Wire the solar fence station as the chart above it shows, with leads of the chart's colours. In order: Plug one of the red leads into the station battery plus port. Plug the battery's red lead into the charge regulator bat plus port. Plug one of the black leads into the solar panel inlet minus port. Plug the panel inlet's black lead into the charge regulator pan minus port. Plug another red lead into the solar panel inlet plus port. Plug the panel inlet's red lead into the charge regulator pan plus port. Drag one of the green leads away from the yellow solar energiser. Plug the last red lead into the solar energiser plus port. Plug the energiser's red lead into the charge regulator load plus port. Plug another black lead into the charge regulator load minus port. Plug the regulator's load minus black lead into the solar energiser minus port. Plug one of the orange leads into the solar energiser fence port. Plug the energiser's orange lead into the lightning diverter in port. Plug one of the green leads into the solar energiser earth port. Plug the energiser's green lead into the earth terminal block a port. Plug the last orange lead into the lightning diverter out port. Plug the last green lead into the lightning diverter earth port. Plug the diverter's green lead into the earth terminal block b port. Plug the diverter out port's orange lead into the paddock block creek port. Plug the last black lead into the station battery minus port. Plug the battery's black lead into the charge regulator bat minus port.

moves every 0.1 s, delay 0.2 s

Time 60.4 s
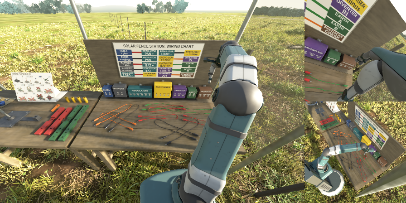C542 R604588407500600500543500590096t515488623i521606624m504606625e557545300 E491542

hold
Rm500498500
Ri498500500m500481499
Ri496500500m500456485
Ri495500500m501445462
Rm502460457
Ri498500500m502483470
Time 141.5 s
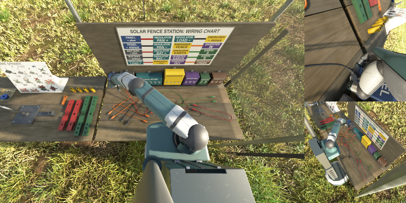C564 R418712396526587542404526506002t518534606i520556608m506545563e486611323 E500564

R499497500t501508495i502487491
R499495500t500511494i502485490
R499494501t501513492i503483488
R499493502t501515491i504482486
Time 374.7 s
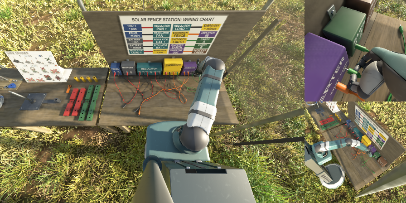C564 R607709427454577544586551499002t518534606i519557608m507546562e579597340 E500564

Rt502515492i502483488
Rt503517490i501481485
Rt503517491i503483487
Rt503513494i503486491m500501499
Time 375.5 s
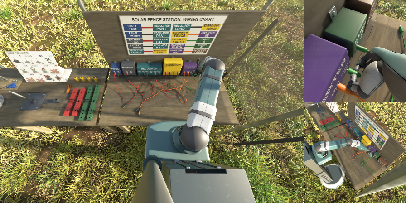C564 R607709428454577544586551499002t518534606i518557608m507545562e579597340 E500564

R499498507t502510495m500499501
R499499509t503513493i503486490
R500499511t504515492i504484489
R500498512t504517490i504482487
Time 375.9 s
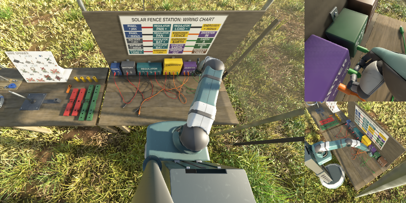C564 R607709429454577544586551500002t518534606i518557608m507546562e579598340 E500564

Rt504519489i505480486
Rt504522486i505479484
R500498508501499499500
hold
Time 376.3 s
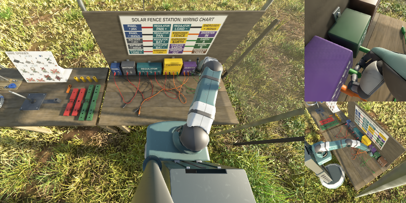C564 R607709431454577544586552499001t517535605i518557608m507545563e579601341 E500564

hold
R500498503t504519489i504481487
R500498499t502508496i502491495
R499498499500500500500t500499500i500500499
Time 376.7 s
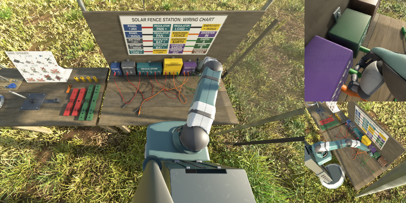C564 R607709431454577544586551500001t516535605i518557608m507545563e579600341 E500564

R500497499t500497500i500502500
R502494497t499495500i499504500
R505488492500501500500t499490500i499510499m500499504
R507477489t500493501i498511499m500499506
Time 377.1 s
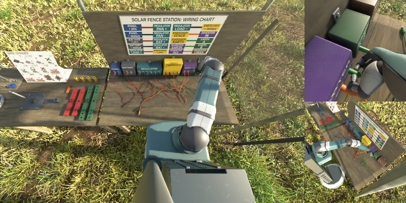C564 R607708430454577545586551500004t517534606i518560608m507545563e579599340 E500564

R510468486500502500500i499506499m500500506
R521466476501502498500t501500500i500501500m500500506
R533471464502502496500t501500500m500500505
R542484455502503495500m499500504
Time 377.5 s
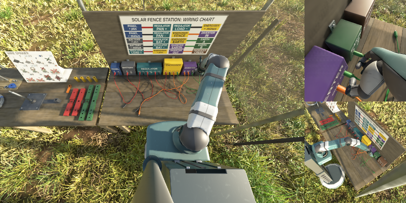C564 R610700426455577546586551498017t516525606i517570607m507544568e580589337 E500564

R547496451502504495500
R549505450502505495500m500500501
R550510450501506495500
R550512450501507495500
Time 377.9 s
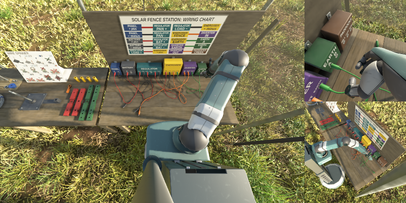C564 R624692411461578549588546497017t517525606i517569608m506544573e587576328 E500564

R550515451501507495500
R551517451501507495500
R551518452500507494500
R551520453500506494500
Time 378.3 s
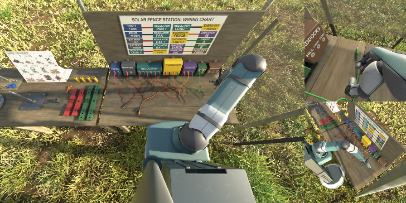C564 R647697388473579555591539489016t517525606i517569608m506544574e597576320 E500564

R550522457500505493500
R542524467500503493500
R532523480500501494500
R518515490
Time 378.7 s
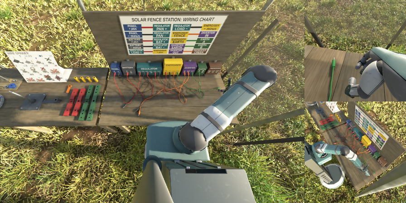C564 R668705370484581557593532481016t517525606i517569608m506544574e609583312 E500564

hold
R502500498500500499500
hold
hold
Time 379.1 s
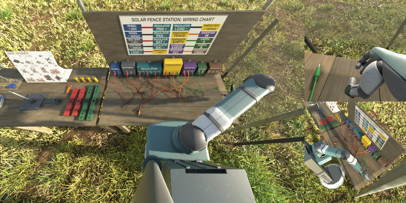C564 R676712364489582557594527480016t517525606i517569608m506544574e613590310 E500564

B501500500
B508500500
B518500500
B523500500
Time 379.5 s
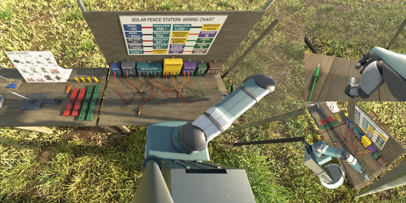C564 R677712364489582557594526480016t517525606i517569608m506544574e614590310 E500564

B517500500
hold
hold
hold
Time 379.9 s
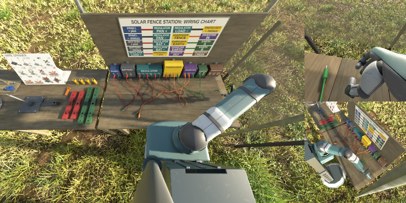C564 R677712363489582557594526480016t517525606i517569608m506544574e614590308 E500564

hold
hold
hold
R499501510500498500500
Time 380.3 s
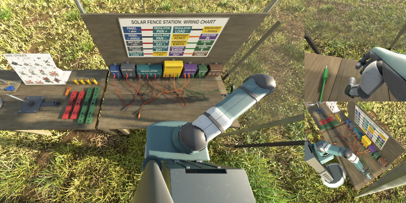C564 R677712364489582557594526480016t517525606i517569608m506544574e614590309 E500564

R498504523500497500500
R497508535500495500500
R497512539500495500500
R497517536500495500500
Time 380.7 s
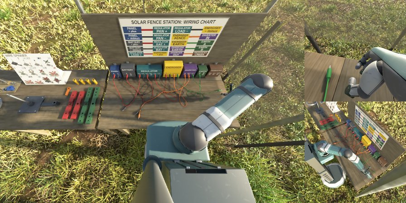C564 R676712369488582557595526482016t517525606i517569608m506544574e613592311 E500564

R498520528500496500500
R498518516
R499514507
R498509507501499499500
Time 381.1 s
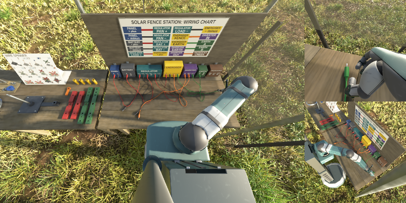C564 R675718382484582555596527488016t517525606i517569608m506544574e611603317 E500564

R497504512500498499500
R493502519500497500500
R491500525500496500500
R487500528500496500500
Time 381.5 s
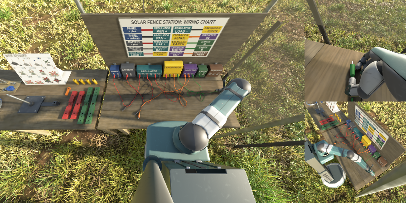C564 R674723387483582555596526491016t517525606i517569608m506544574e610609319 E500564

R483500528500495500500
R480499527500495500500
R477500525500495500500
R474500523500495500500
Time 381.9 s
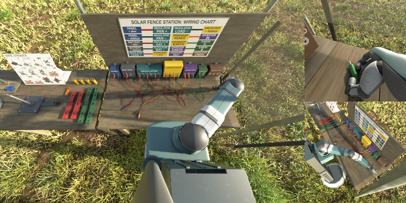C564 R669723398479582554596526497016t517525606i517569608m506544574e607613323 E500564

R473500520500495500500
R476499516500495500500
R480500511
R488500506501498500500
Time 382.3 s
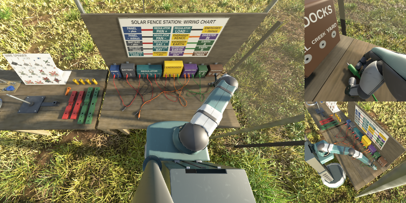C564 R659724407475582552596527504016t517525606i517569608m506544574e602614327 E500564

hold
hold
R499500500
R499500500500499499500t500499500i500501500
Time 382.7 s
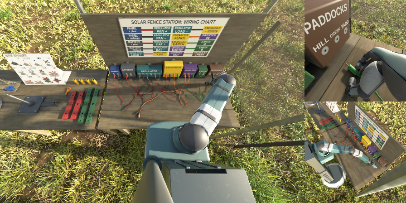C564 R654723410474582552596526507016t517525606i517569608m506544574e600613329 E500564

R501501501501497496500
R503502503502494493500
R503504504502491489500
R504504505503489486500
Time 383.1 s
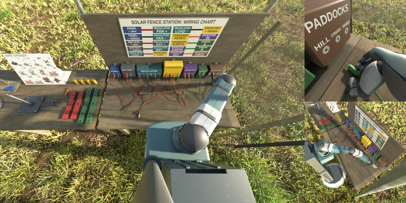C564 R654723410475582552597524510017t517525606i517570608m506544574e600613329 E500564

R504504504503490486500
R503503503502493489500
R502502502501496494500
hold
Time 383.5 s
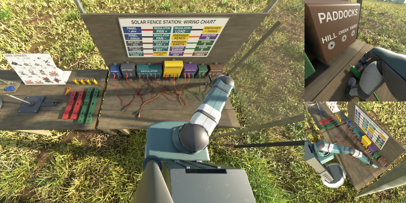C564 R656725412483584551597506523018t517524606i517570608m506544574e600616329 E500564

hold
hold
hold
R500501500
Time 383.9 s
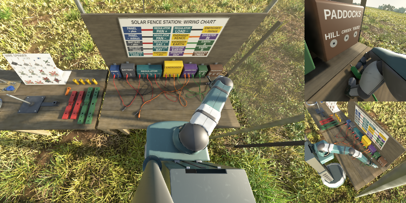C564 R656726413485585551596500527018t517524606i517570608m506544574e600618329 E500564

R500502500
hold
hold
hold
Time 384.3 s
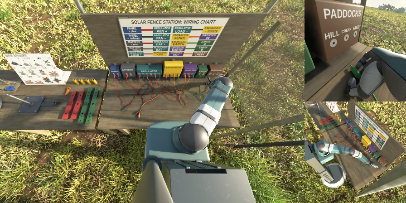C564 R657726413485585551596500527018t517524606i517570607m506544574e600618329 E500564

Rt500505500i500495500
hold
Ri500495500
Rt500502500i500495500
hold
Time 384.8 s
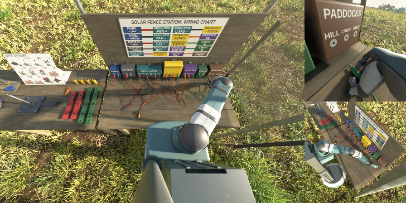C564 R657726413485585551596500527013t517527606i517566607m506544574e600618329 E500564

Rt500502500i500495500
Rt500503500i501495500
Rt500503500i501495500
Rt500503498i501497498
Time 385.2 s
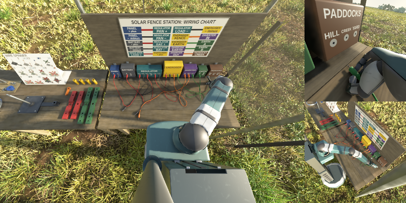C564 R657726413485585551596500527008t518530606i518562608m506544574e600618329 E500564

Rt501512494i502490493m500500498
Rt502519489i503483488m500500497
Rt501513494i502487493m500500497
R500498498t502513495i502487493m500500497
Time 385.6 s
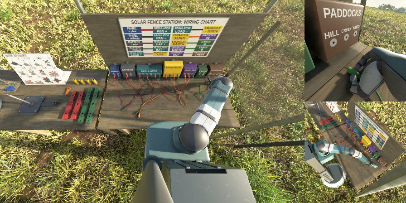C564 R656726413485585551596501527003t518533605i519558607m506544573e600618329 E500564

R500494495t502512496m500500497
R500485492500501500500t502508497i499490495m500500497
R499472489500502502500m500500497
R495459487499504505500m500500497
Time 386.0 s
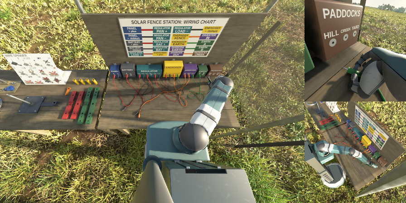C564 R656726412485585551596500527001t517535605i520558607m506544570e600617329 E500564

R489449487498505509500t503511495i503488493m500500497
R479449492496507514500t503513493i503486491m500500497
R466456498494509519500t503515491i502484489
R459477509492511522500t504518490i500482487m500501498
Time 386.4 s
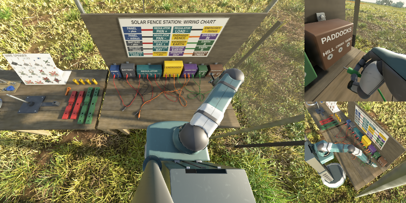C564 R654710407483584552597507521001t517535605i520558608m507544565e600598327 E500564

R459505522490510521500t504519489i503481486
R469523527491508516500t504520488i504480486
R483527524494505510500
R494520515
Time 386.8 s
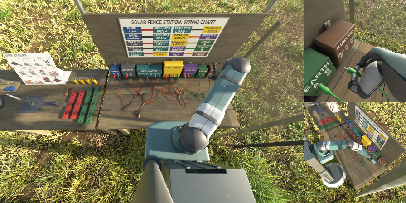C564 R641699408468582548594532508001t517535605i519557607m507545563e593587329 E500564

R498510507
R499502502500500500500t504519489i504481487
Rt503515492i503484490m500501499
Rt503511494i502488492m500501498
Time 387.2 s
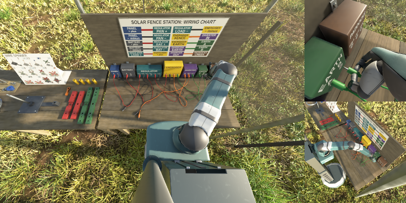C564 R634709417461581544590544500001t517535605i519557607m507545563e592598333 E500564

Rt503507496i502491494
R500501500500501501500i500490494m500499500
R500503500499503502500
R500503502499503502500
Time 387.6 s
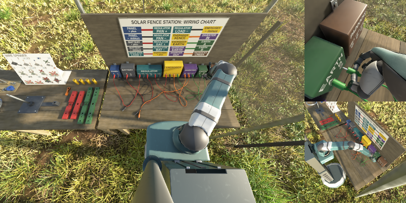C564 R634709417461581544590544499002t517535605i522557608m507546561e592598333 E500564

R500501506
R501499507500500500500
R502498507
R502497506t501509496i502489493m500500501
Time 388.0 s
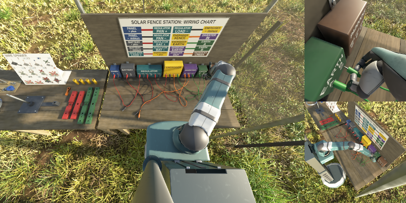C564 R634710418460580545589546496002t519535605i518557607m507545561e592600334 E500564

Rt503511495i503487492
Rt503513494i503485490
Rt504516492i504483488
Rt504518490i504481486
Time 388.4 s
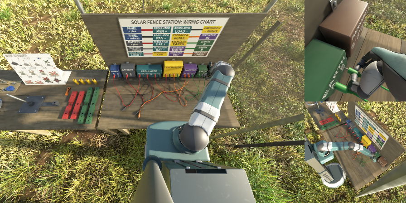C564 R635709419460580545588546496001t517535605i518558607m507545562e592602335 E500564

R501498502t505520489i505479485
R501498496t504520489
R500499493500500500500
Rt503518490i504481486
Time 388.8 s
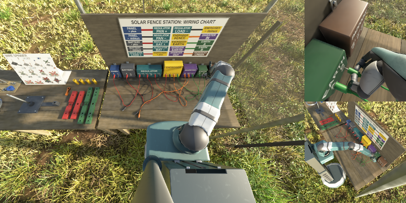C564 R635709419460580545588546496001t518535605i518558607m507545562e592601334 E500564

Rt503515493i504484489m500501499
R500500500500500500500t502511495i502488492m500501498
R500500500t502507497i502491494m500501499
Ri501490493
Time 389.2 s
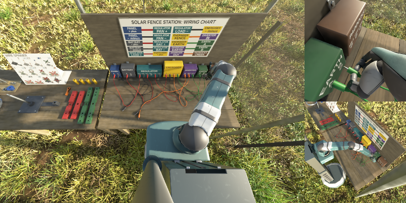C564 R635709417460580545589546496001t519535605i519557607m507545562e592599334 E500564

Rm500499501
hold
hold
hold
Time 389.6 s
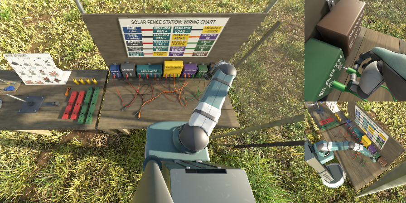C564 R635709417460580545589546496002t519534606i522557608m507546561e592599334 E500564

R499502499496503504500
R498504498493506507500
R498503502495505506500
R499500506
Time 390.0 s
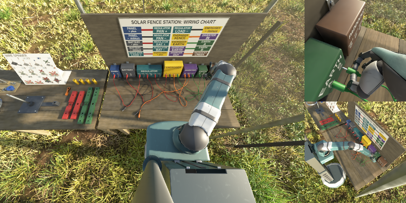C564 R635709417459580544588548494002t519534606i523557608m507545562e592600334 E500564

R501498507
R502496506
Rt504509496i498488492m500500501
R501497504t505512494i499486490
